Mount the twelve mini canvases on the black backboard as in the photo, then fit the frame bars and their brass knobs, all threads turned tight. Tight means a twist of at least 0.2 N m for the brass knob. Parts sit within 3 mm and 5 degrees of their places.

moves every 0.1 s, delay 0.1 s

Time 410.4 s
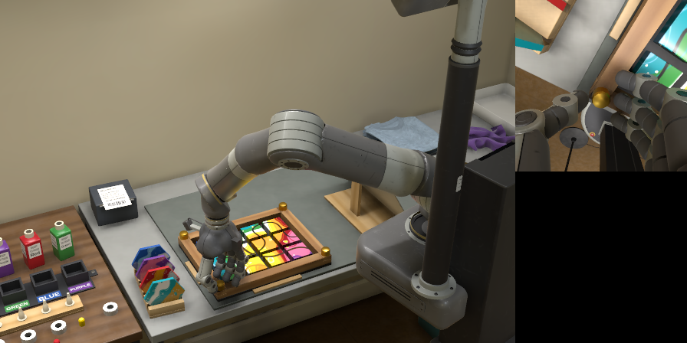C532 R475822644500600500551500586031t500472676i530525678m500526678r470525678e518686585

R500500500500444500500e504485523
R500499499500444500500
R500500499500444500500
R500500501500444500500
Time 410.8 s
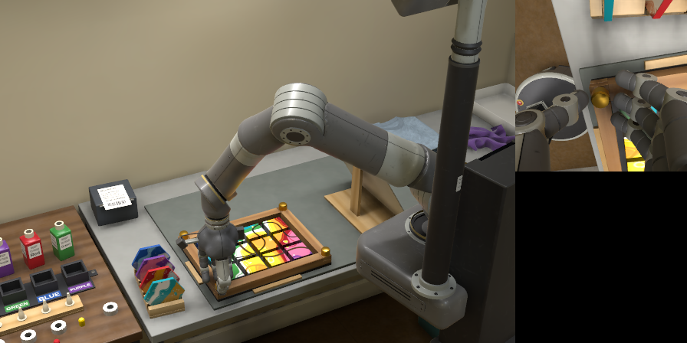C532 R475822644500600500476500597031t500472676i530526678m500526678r470525678e520678597

R500499500500444499500
R500499499500445499500
R500500500500444500500e504493524
R500500500499444500500
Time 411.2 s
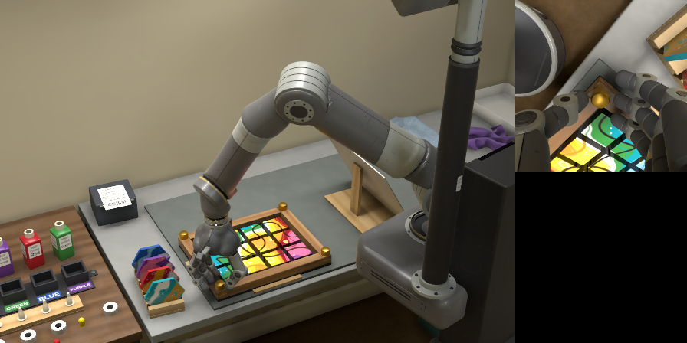C532 R474822644500600501406500534031t500472676i530526678m500526678r470525678e522673609

R500500500499444500500
R500500500500444500500
R501500500500444500500e505497520
R501499500500444500500
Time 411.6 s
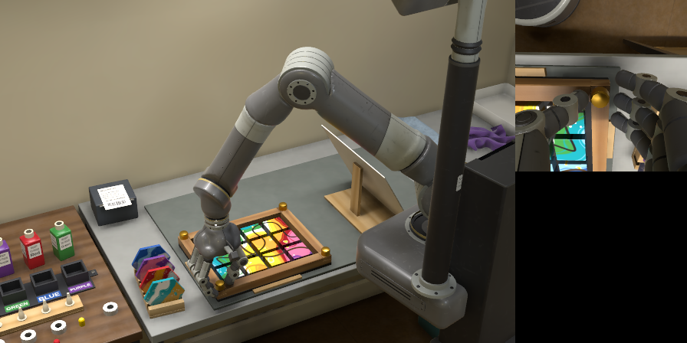C532 R474822644500600500414500450031t500472676i530526678m500526678r470525678e525671620

R501500500500444500500
R501500500500445499500
R501500500500444499500
R500500499500444500500
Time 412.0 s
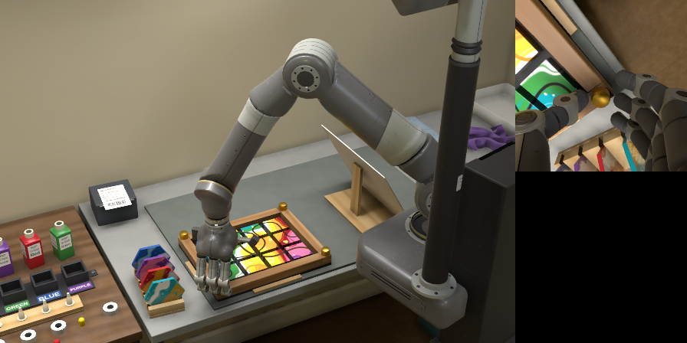C532 R475822644500600500484500401031t500472676i530526678m500526678r470525678e527670629

R500500500499444500500e506502520
R501500501499444500500
R500500500500449500500
R500500500500458500500
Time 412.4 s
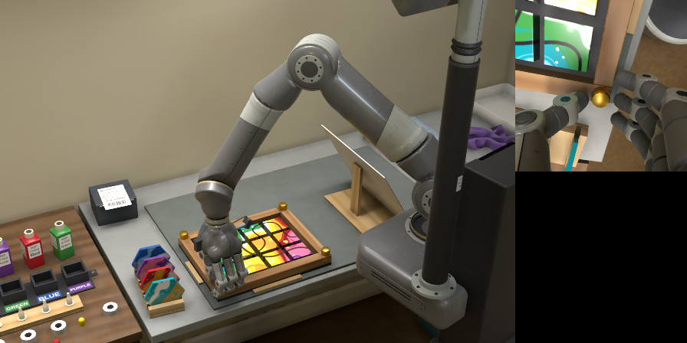C532 R475822644500600500566500424031t500472676i530526678m500526678r470525678e530671639

R500500500500472500500
R500500500500488500500
hold
hold
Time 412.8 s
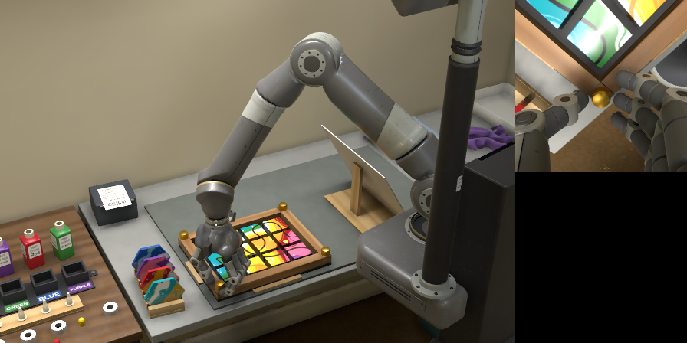C532 R475822644500600500592500460031t500472676i530526678m500526678r470525678e532672644

R500500500500502500500t500504500i500495500m500495500r500497500
R500500501500504500500t500505500r500496500
R499500501500508500500i500494500m500495500
R499500501500513500500t500505500i500494500m500494500r500496500
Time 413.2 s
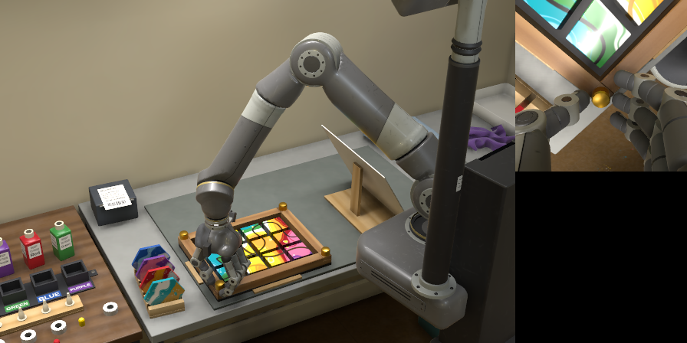C532 R475822644500600500591500458026t500474676i530523678m500523678r470523678e531672644

R499500501500523500500t500505500m500499500r500496501
R499500501500534501500t500499500r500496500
R500500501500545501500t500503499i500498499m500495498r500500499
R501500501500553500500t500509496i500495498m500490497r500497498
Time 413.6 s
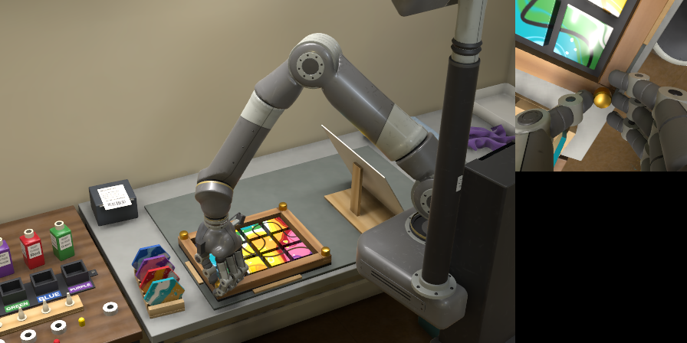C532 R474822644500600500570500429022t500478676i530517678m500524679r470519678e530671641

R501499500500556500500t500517493i500492497m500487496r500494497
R501499500500556500500t500518493i500492497m500486496r500493498
R501499500500556500500t500517493m500485495r500494498
R501499499500556500500i500496499m500484495e493500475
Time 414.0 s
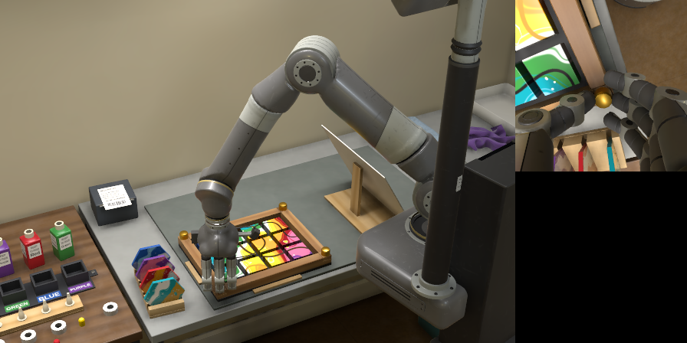C532 R475822645500600500493500400019t500481674i530510676m500523679r470514675e528670633

R500500498500556500500t500513495i500498500r500498500
R500500498500556500500t500511496i500500501r500500501
R500500498500556500500t500510497m500484495r500501501
R499500498500557500500t500508497i500502501m500487496r500502501
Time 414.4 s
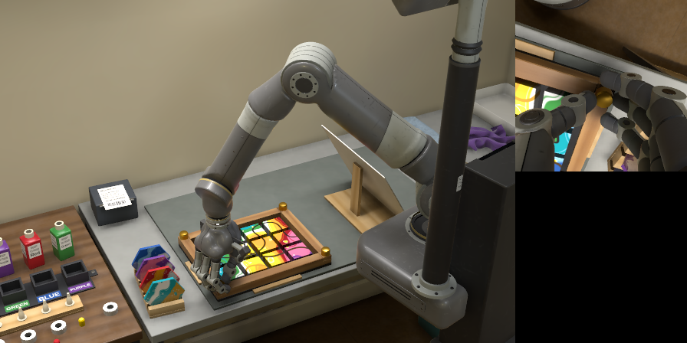C532 R475822645500600500426500433018t500482674i530507675m500524679r470511675e526670622

R499500498500556500500t500507497i500502500
R499500499500556500500t500506498i500503501m500489497r500503501e493507472
R499501499500556500500t500505499r500503501
R499501499501556500500i500502501
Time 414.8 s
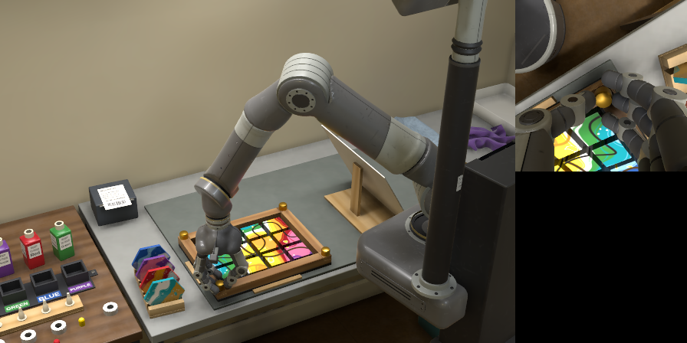C532 R475822644500600500403500525019t500481675i530509676m500523679r470513676e523673611

R499500500501556500500t500506498m500489496
R499501499500556501500
R499501500500556501500t500506498i500501500r500501500e495513472
R500501500500556500500t500505498
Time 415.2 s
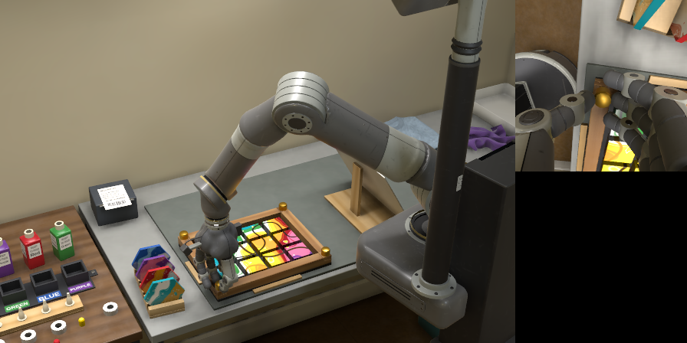C532 R475822643500600500457500591019t500480675i530511677m500523679r470515677e520677600

R499501500501556500500m500490497
R499500500501557500500
R499500501500556500500t500507498m500488496r500499500
R499501501500556500500i500499500
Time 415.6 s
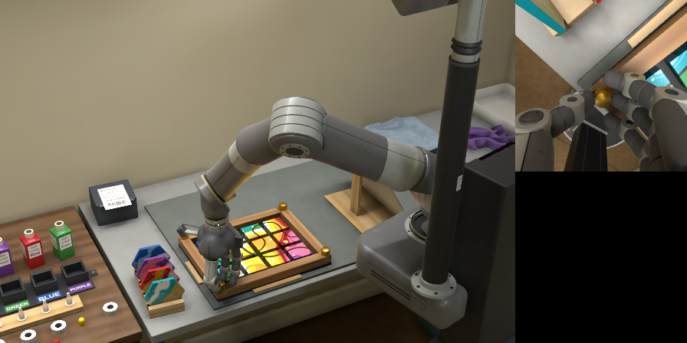C532 R474822643500600500543500590019t500480675i530512677m500523679r470515677e518684587

R500501501501555500500t500508498e497523474
R500500501501554500500m500487496
R500500501500553500500t500507498
R500501501500553500500t500505498m500489496e498524481
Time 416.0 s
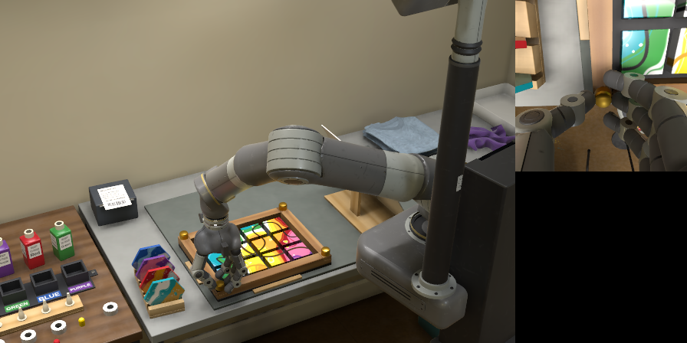C532 R474822644500600500596500526019t500481675i530511677m500523679r470515677e517693577

R501501501500554500500t500504498i500501500r500501500
R501500501500553500500t500503499m500490497
R501501501500548500500
R501501501500540500500t500505498m500489496e499520489
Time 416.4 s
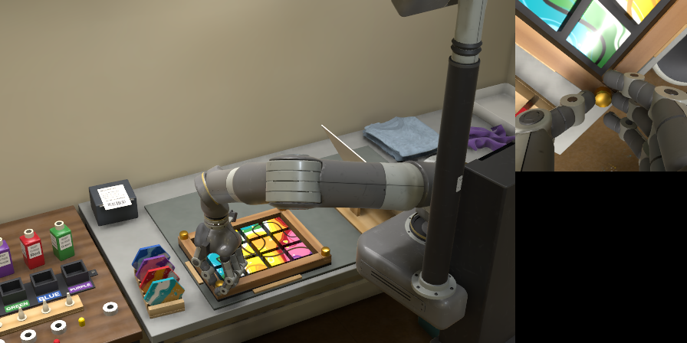C532 R474822644500600500589500455019t500481675i530511677m500523679r470515677e516703569

R500500500500525500500t500506498m500488496
R500500500500509500500i500499500r500499500
Rt500507498
Rm500488496
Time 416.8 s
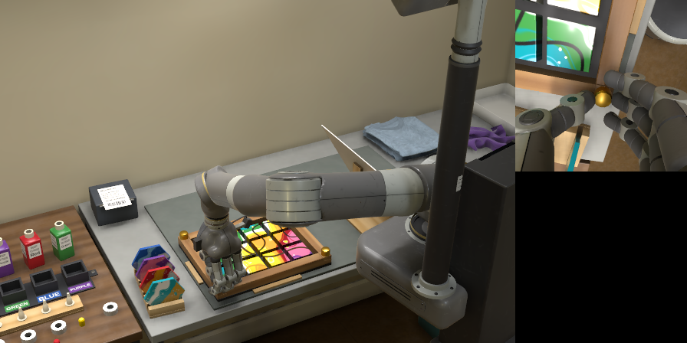C532 R474822644500600501557501418019t500480675i530512677m500523679r470515677e516709566

Rt500506498m500489497
Rt500503499m500495499
R501500499500498500500t500499500i500501500m500501500r500501500
R501500499500493500500t500498500i500502500m500502500r500502500
R501500499500489499500t500497500i500504500m500503500r500504500
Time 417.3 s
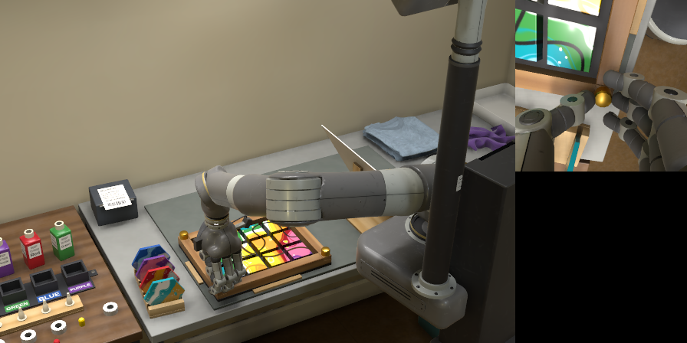C532 R474822644500600501558501419020t500480675i530511677m500524680r470514677e516709566

R501500499500480499500t500496500i500505500m500504500r500505500
R501500499500469500500t500493500i500511501m500504499r500508501
R501499498499459500500t500493500i500511501m500501499r500507501
R500499497500452500500t500496500m500499499e502480511
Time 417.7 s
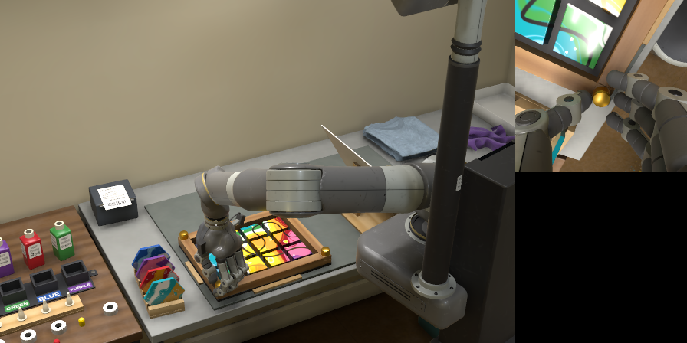C532 R475822644500600501581500441029t500475676i530517677m500527679r470520677e516704568

R500499497500448500500t500499500r500503501
R502500496500447500500
R503500496500452500500i500501500
R504499496500459500500r500501500
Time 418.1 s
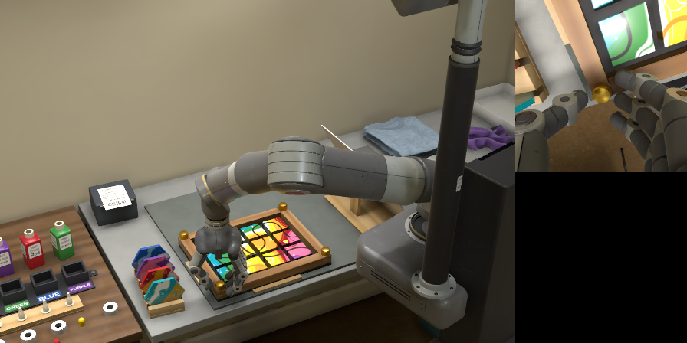C532 R475822642500600500599500515032t500471676i530525678m500527679r470525678e517694575

R503499497500471500500
R502500499500488500500
hold
hold
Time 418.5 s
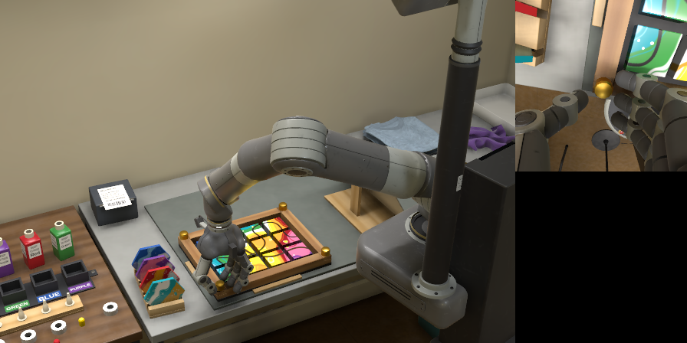C532 R476822641500600500583500556032t500472676i530525678m500527679r470526678e519688579

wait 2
Rt500504500i500497500m500495499r500496500
R500501500t500505500i500496500m500494499r500495500
Rt500505500m500494500r500495500e499504497
Rt500505500i500496500m500495500r500495500
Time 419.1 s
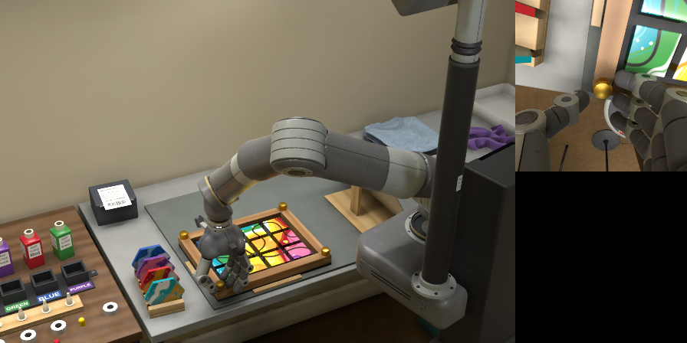C532 R476822641500600500583500555026t500474676i530523678m500523678r470523678e518688579

R500500500t500505500i500496500m500496500r500495500
Rt500505500i500496500m500495500r500495500
R500500500500501500500t500505500i500496500m500495500r500495500
Rt500505500i500496500m500501500r500495500
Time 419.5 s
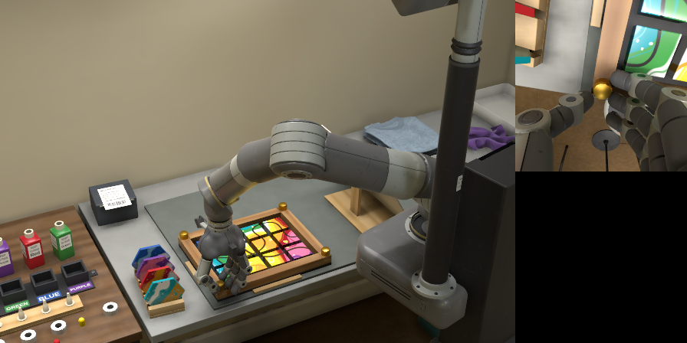C532 R476822641500600500583500555016t500479676i530519678m500519678r470517678e518689578

R500500500500501500500t500499500i500496500m500501499r500495500
Rt500499500i500496500r500495500
R500501500500502500500i500496501r500495500
R500501500500504500500i500496500r500495500
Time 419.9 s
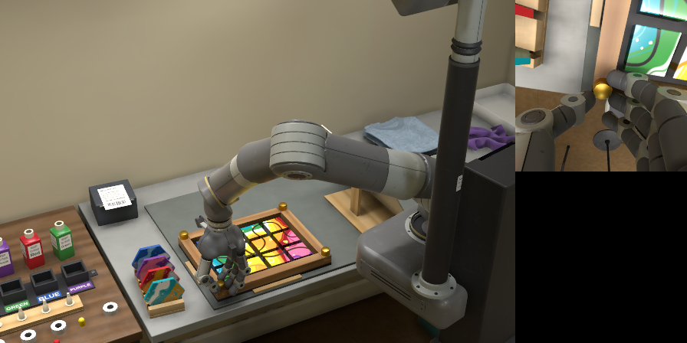C532 R476822641500600500584500554016t500480676i530515678m500519678r470512678e518689578

R499501499500506500500t500505498i500499499m500498500r500498499
R499501499500508500500t500514494i500495497m500494498r500495497
R499501499500510500500t500522490i500491495m500489496r500492495
R499501500500512500500t500517493m500491497r500494497
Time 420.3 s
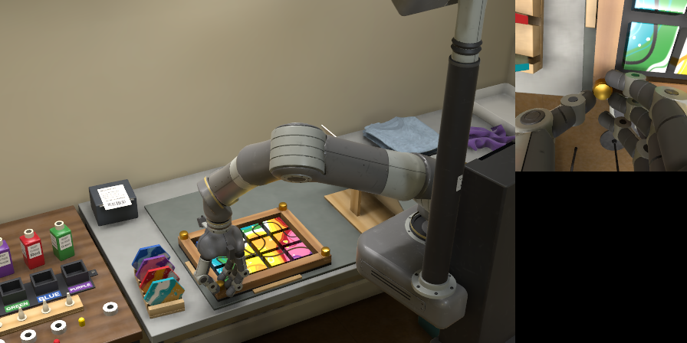C532 R476822641500600500589500546013t500482675i530513678m500519678r470507677e518691577

R500502500500513500500m500491497
R500502501500514500500t500516493i500489496m500489496r500498499
R500502501500514500500t500518492i500488496m500488496r500497499
R500502500500513500500t500519491m500486495r500497499
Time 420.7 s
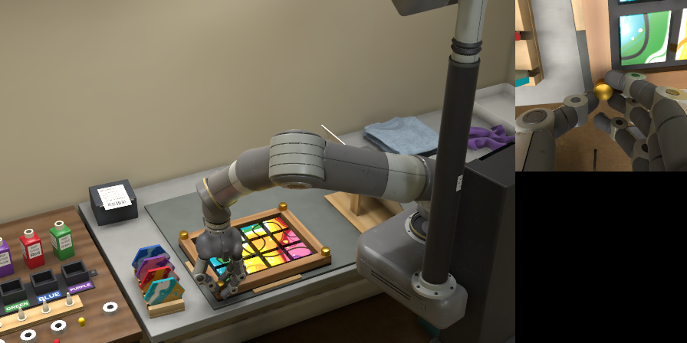C532 R475823641500600500596500528010t500485674i530513677m500519678r470501674e518693575

R500502500500509500500
hold
hold
hold
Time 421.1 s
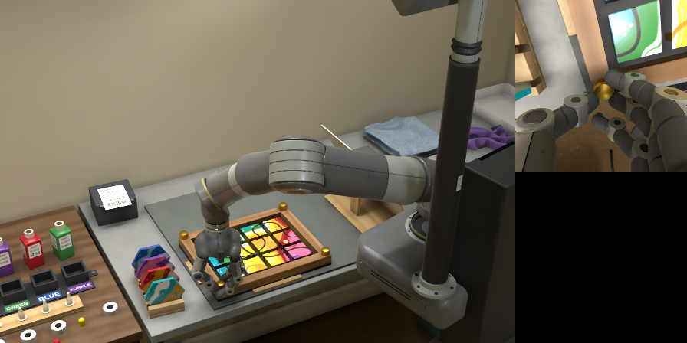C532 R475823641500600501599500516011t500485674i530512677m500520678r470499673e518695573

R501502501499502500500
R500502501499510500500
R499502501500519500500
R498502501500527501500m500483494
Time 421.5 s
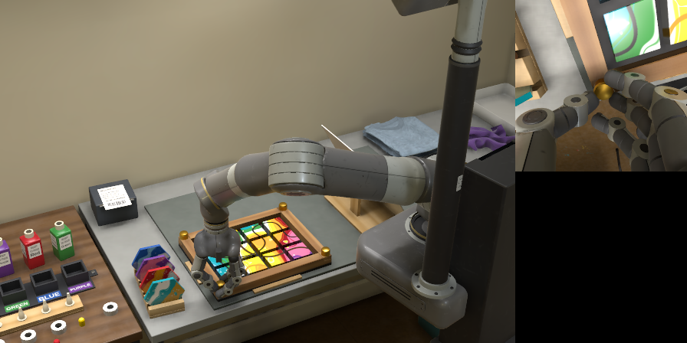C532 R474823641501600500600499506012t500485674i530512677m500520678r470498673e517696573

R498502501500532501500e498517490
R498502502500534500500
R498502502500534500500
R498502502499534501500
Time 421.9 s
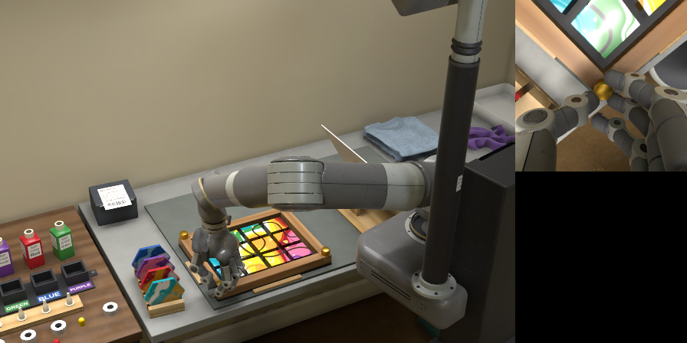C532 R473823641500600501591500459008t500486674i530512677m500518678r470498673e517702568

R499502502499533501500
R499502502500528500500
R500502502500522500500t500517492m500486494
R501502501499513500500
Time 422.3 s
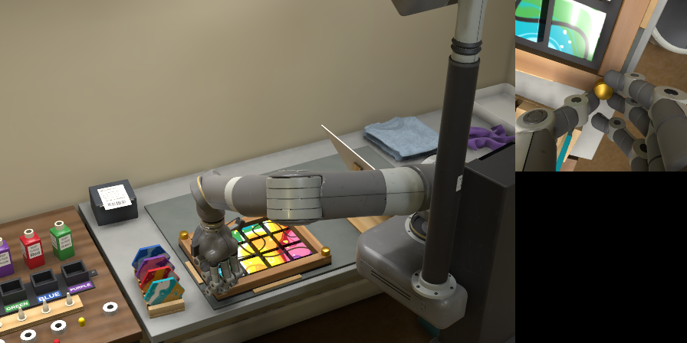C532 R472823642500600501567501426008t500486674i530512677m500518678r470498673e516708566

R501502500
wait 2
R501501499t500509497i500495498m500493497
R501500499t500501500i500499500m500500501
R501499500500500500500t500499500i500501500m500502500r500502500
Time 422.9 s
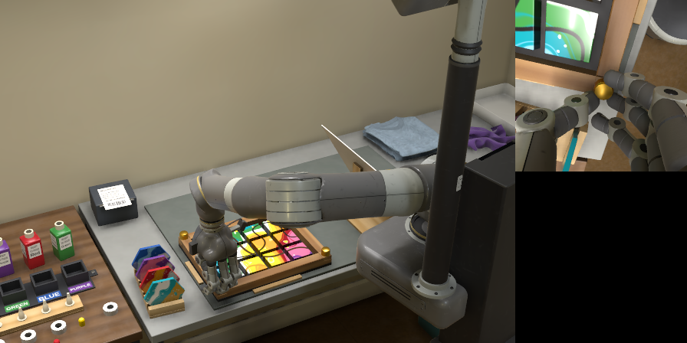C532 R472823642500600501559500419008t500486674i530512677m500517678r470498673e516709565

R501498500t500497500i500502500m500503500r500503501
R501497500499499500500t500497499i500503499m500504499r500505500
R501497500499497500500t500492500i500509500m500508500r500515502e500499500
R503498501500494500500t500488500i500512500m500507500r500519503
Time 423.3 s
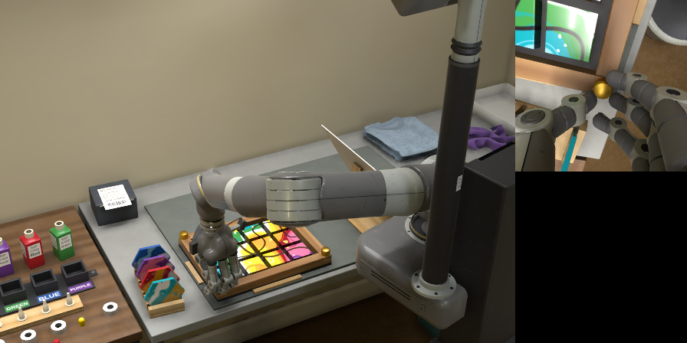C532 R472822642500600500560500420015t500482675i530515678m500521678r470501673e516708566

R504500501500490500500t500490501m500503500r500520504
R505500502500482500500t500495501i500505500r500514503
R505500503500474500500
R503500501500466500500r500504501
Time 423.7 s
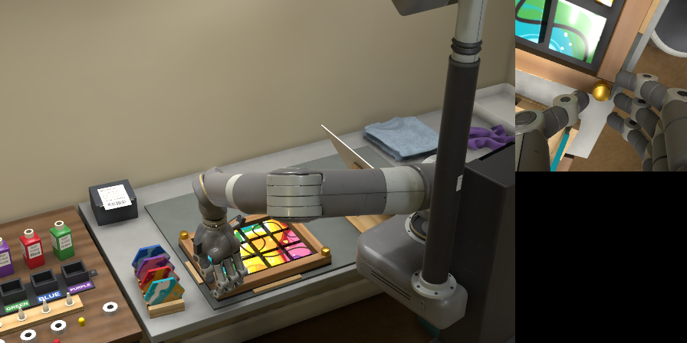C532 R474822643500600500573500432031t500472675i530526678m500526678r470521677e516706566

R502500499500461500500
R502499497500459500500
R502499496500459500500
R502500495500464500500e503487507
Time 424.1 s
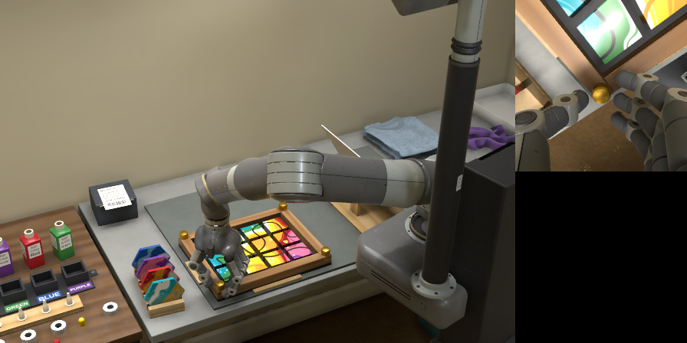C532 R475822642500600500599500484030t500472676i530526678m500526678r470525678e517698572

R502500496500472500500
R501500497500485500500
hold
hold
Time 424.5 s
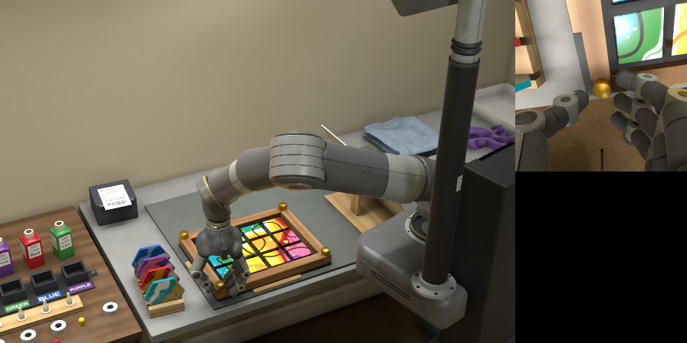C532 R475822641500600500597500525030t500472676i530526678m500526678r470525678e518693574

Rt500503500i500497500m500496500r500496500
R501501500t500504500i500496500m500495500
Rt500504500m500495500r500495500
Rt500504500i500496500m500495500r500495500
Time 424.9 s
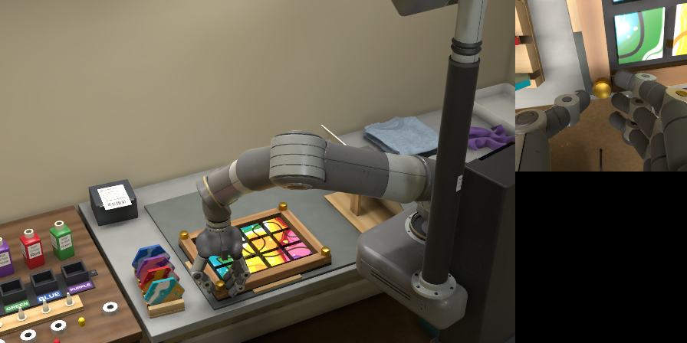C532 R475822641500600500597500526026t500474676i530524678m500523678r470523678e518693574

Rt500504500i500496500m500495500r500495500
Rt500504500i500496500m500495500r500495500
R500500500500501500500t500504500i500496500m500495500r500495500
Rt500504500i500496500m500499500r500495500
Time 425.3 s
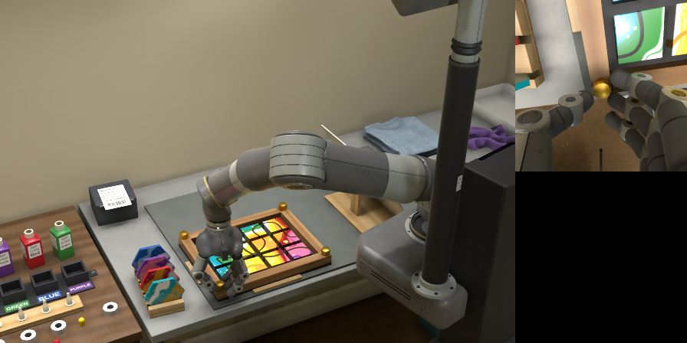C532 R476822641500600500597500525016t500478675i530520678m500518678r470517678e518693574

R499501500500501500500t500504500i500496500m500501499r500495500
Rt500499500i500496500r500495500
R500500501500502500500i500496500r500495500
R500500501500504500500i500501500r500495500
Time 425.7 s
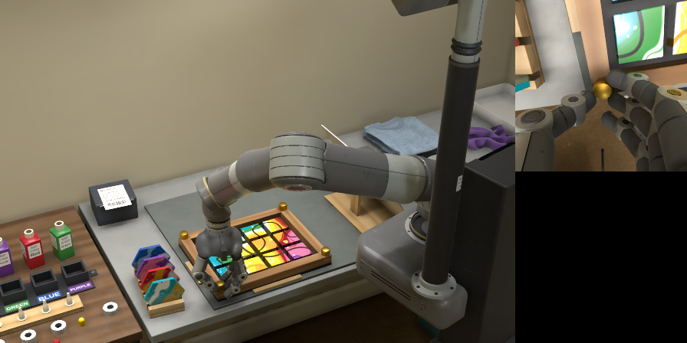C532 R475822641500600500597500524014t500481676i530515678m500519678r470511678e518693574

R499501500500506500500t500505499i500500499m500499500r500499499
R499501500500508500500t500512496i500497498m500496499r500497498
R499501500500510500500t500512496i500495499m500495499
R499502500500512500500t500512495i500494498m500493498r500496498
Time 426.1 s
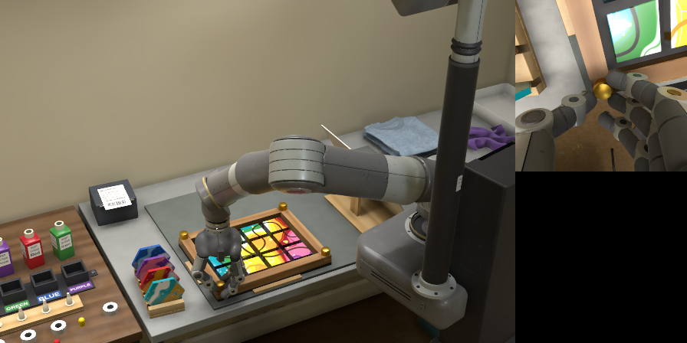C532 R475822641500600500599500513012t500483675i530514677m500518678r470507677e518695573

R500502501500513500500t500512495i500492498m500491497r500496498
R500502501500514500500t500514494i500492497m500490497r500496498
R500502501500514500500t500516493i500491497m500489496r500496498
R500502501500514500500t500518492i500490496m500488496r500496498
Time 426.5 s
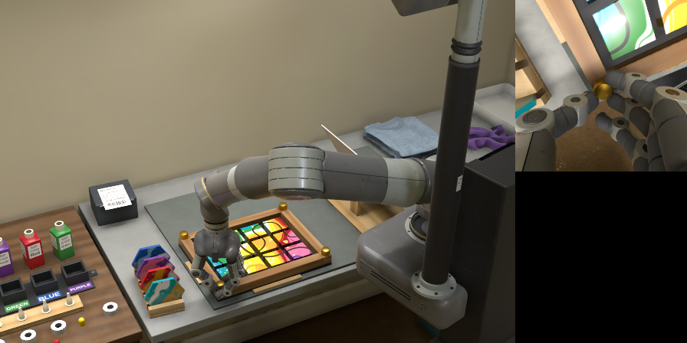C532 R474823640500600500600500493009t500485674i530513677m500517677r470503675e517697571

R500502501500509500500t500519491i500489495r500496498
Rt500518491
R502502501i500488495m500487495
hold
R502502501500502499500
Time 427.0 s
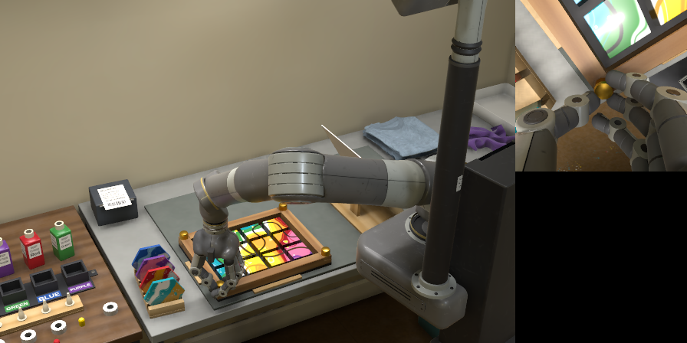C532 R474823640500600500599500483007t500487674i530514677m500517677r470499673e517699570

R501502501500509499500
R500502502500517500500
R500502502500524500500t500516492i500489496
R500502503500529500500
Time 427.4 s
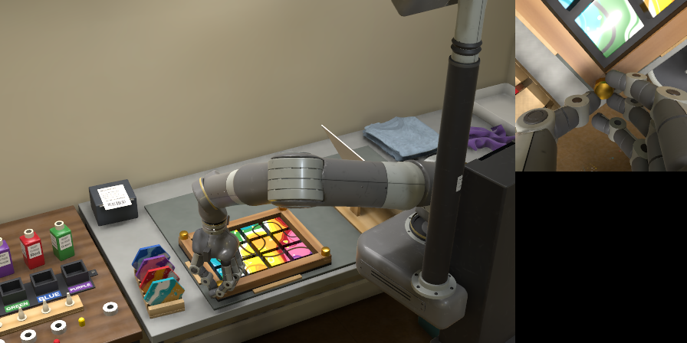C532 R473823641500600501594500466006t500487673i530514677m500517677r470499673e517701569

R499502503499531500500e498517492
R500502503499529500500
R501502503500521500500
R501502502500512500500
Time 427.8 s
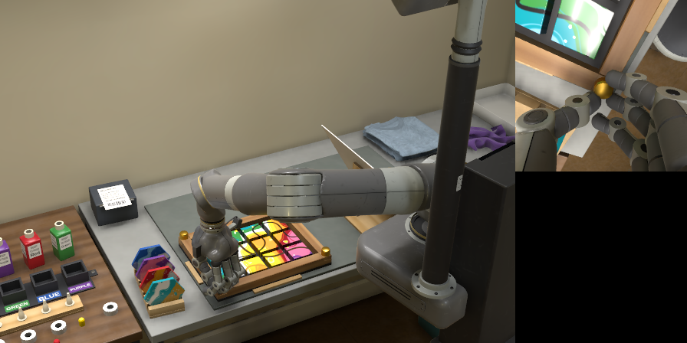C532 R472823642500600500575500433005t500488673i530514677m500516677r470499673e516707566

R502503501500508499500t500514494i500486494
R502503500500507499500
R502503501499507500500
R502503501499506500500
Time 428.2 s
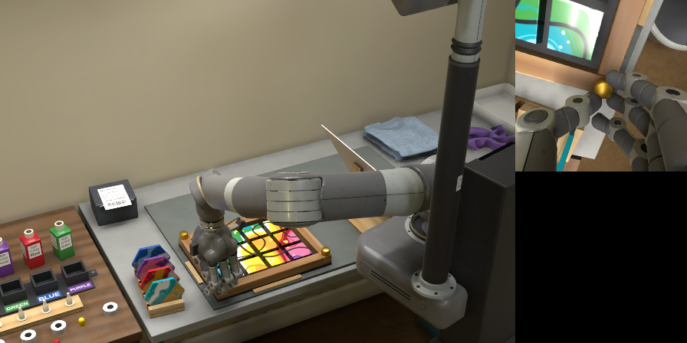C532 R472822642500600501564501423004t500489672i530514678m500516677r470499673e516709565

R502503501500504499500
hold
Rt500513495i500485493
hold
R503503501500501500500
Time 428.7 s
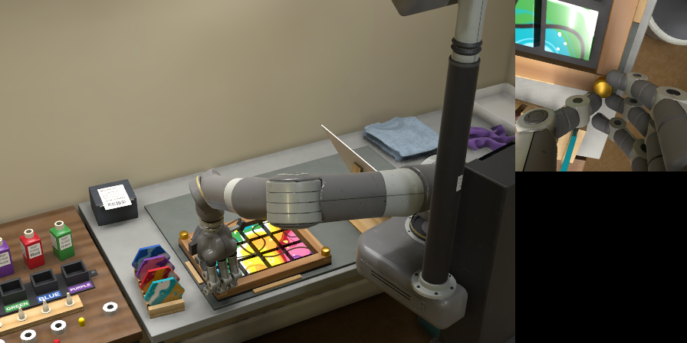C532 R471822642500600500560500420003t500489673i530515677m500515677r470499673e516710565

R502503501500505500500
R502503502499510500500
R502503502499512500500
R502503503500513499500
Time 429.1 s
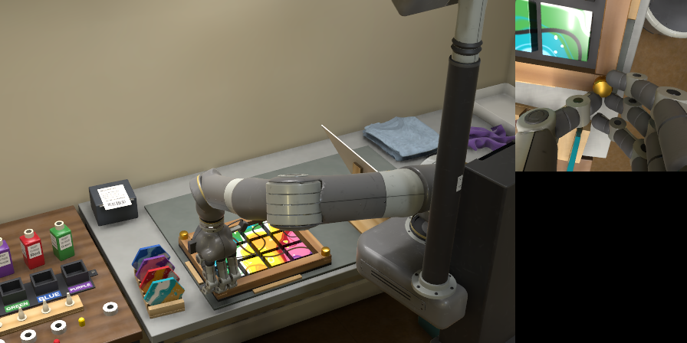C532 R471822642499600500552500415002t500489673i530514677m500514676r470499673e516710565

R502504503500512499500t500512495i500486494
R503504503500510500500t500515493i500489496m500494498
R503504503500506500500
hold
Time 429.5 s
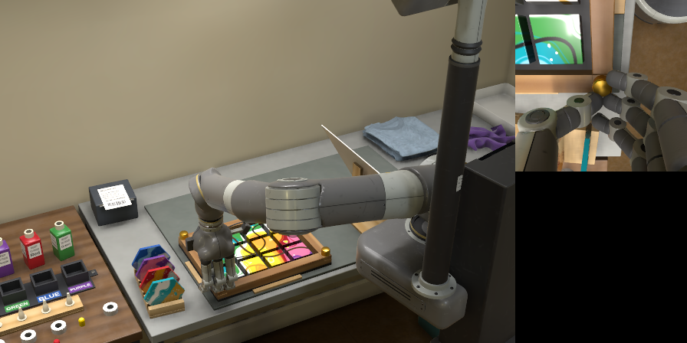C532 R471822642500600500539500408000t500490672i530514677m500512676r470499673e516712564

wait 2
R504503501t500510494i500490496m500495498r500503501
R504502501t500499499i500498498m500502500r500512503
R504501501t500485503i500507500m500510502r500520505
R504500502t500481504i500510501m500513502r500524504
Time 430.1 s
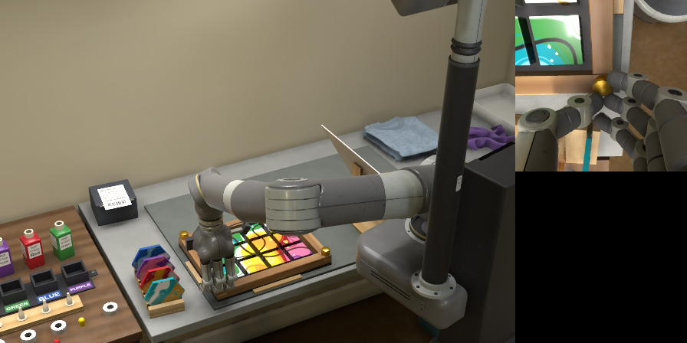C532 R471822642500600500537500407000t500490672i530516677m500514676r470505674e516712564

R503499502t500480504i500511502m500512502r500517503
R501498500t500485503i500507501m500506501
Rt500494501i500502500
R500498500t500499500
